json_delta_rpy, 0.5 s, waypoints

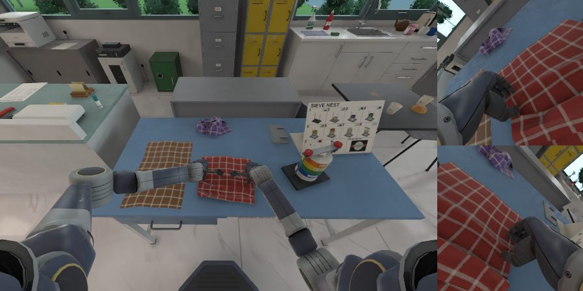R 539 -152 815, 2 0 -100, 100 -7 2, 32, tips 15 24 124, 21 71 125, 4 71 125, -13 71 121, -27 73 109. L 557 74 815, 2 -1 -100, -100 6 -2, 32, tips 15 -23 124, 21 -70 126, 4 -71 126, -13 -71 122, -28 -73 110. Base. Head 0 48. Camera 111 0 1540, 67 0 -75, 0 -100 0

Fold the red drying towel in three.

{"right": {"position": {"x": -0.8, "y": 0.6, "z": -2.7}, "rotation": {"roll": 0.0, "pitch": -0.5, "yaw": 0.2}, "grip": 0.04, "thumb": {"thumb_x": 1.0, "thumb_y": 18.7, "thumb_z": -4.2}, "index": {"index_x": -1.0, "index_y": -11.3, "index_z": -2.3}, "middle": {"middle_x": 0.0, "middle_y": -6.5, "middle_z": -1.0}, "ring": {"ring_x": 0.0, "ring_y": -7.6, "ring_z": 0.0}, "little": {"little_x": -0.1, "little_y": -6.7, "little_z": 0.0}}, "left": {"position": {"x": 0.0, "y": 0.0, "z": -4.0}, "rotation": {"roll": 0.1, "pitch": -0.2, "yaw": 0.1}, "grip": 0.12, "thumb": {"thumb_x": 0.8, "thumb_y": -9.5, "thumb_z": -1.6}, "index": {"index_x": 0.0, "index_y": 6.7, "index_z": -1.5}, "middle": {"middle_x": 0.0, "middle_y": 4.9, "middle_z": -1.0}, "ring": {"ring_x": 0.0, "ring_y": 5.2, "ring_z": 0.0}, "little": {"little_x": 0.5, "little_y": 5.3, "little_z": -0.6}}, "base": {"forward": -0.3, "left": 0.0, "turn_left": 0.0}}
